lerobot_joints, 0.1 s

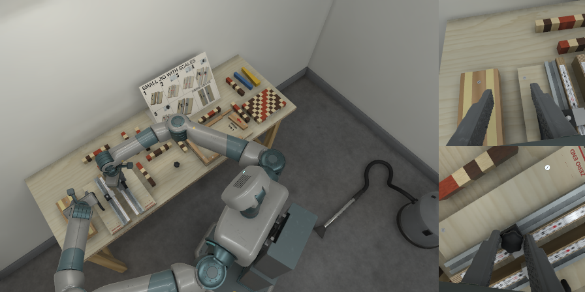R joints 89 -2 -92 64 -90 88 -145, 666 104 73, -1 0 -100, -52 85 0, 37. L joints 107 50 -117 104 -112 42 47, 755 270 132, 61 -22 -77, -33 -94 1, 56. Torso joints 696. Base. Camera 10 328 1472, 23 -42 -88, -85 -52 2
{"right_j1.pos": 89.2, "right_j2.pos": -2.0, "right_j3.pos": -91.5, "right_j4.pos": 64.2, "right_j5.pos": -90.0, "right_j6.pos": 88.5, "right_j7.pos": -145.2, "right_grip.pos": 29, "left_j1.pos": 106.9, "left_j2.pos": 50.2, "left_j3.pos": -117.3, "left_j4.pos": 103.5, "left_j5.pos": -111.9, "left_j6.pos": 41.6, "left_j7.pos": 47.0, "left_grip.pos": 44, "t1.pos": 696.3, "forward.pos": 0.0, "left.pos": 0.0, "turn_left.pos": 0.0}

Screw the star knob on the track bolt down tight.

{"right_j1.pos": 89.2, "right_j2.pos": -2.1, "right_j3.pos": -91.5, "right_j4.pos": 64.0, "right_j5.pos": -89.9, "right_j6.pos": 88.5, "right_j7.pos": -145.5, "right_grip.pos": 26, "left_j1.pos": 106.9, "left_j2.pos": 50.2, "left_j3.pos": -117.3, "left_j4.pos": 103.5, "left_j5.pos": -111.9, "left_j6.pos": 41.6, "left_j7.pos": 47.0, "left_grip.pos": 44, "t1.pos": 696.3, "forward.pos": 0.0, "left.pos": 0.0, "turn_left.pos": 0.0}
